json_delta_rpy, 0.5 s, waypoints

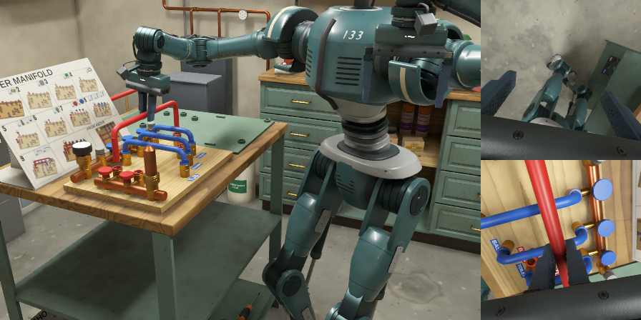R 447 -363 1020, 7 -11 -99, 48 -87 13, 15. L 270 309 1186, 0 1 -100, 58 -82 0, 110. Base. Camera 968 781 1399, -55 -74 -39, -81 59 0

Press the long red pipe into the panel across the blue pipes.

{"right": {"position": {"x": 1.2, "y": 1.5, "z": -11.7}, "rotation": {"roll": -0.5, "pitch": 0.4, "yaw": 0.0}, "grip": 0.07}, "left": {"position": {"x": 0.0, "y": 0.1, "z": 0.0}}, "base": {"forward": 0.1, "left": 0.1, "turn_left": 0.0}}
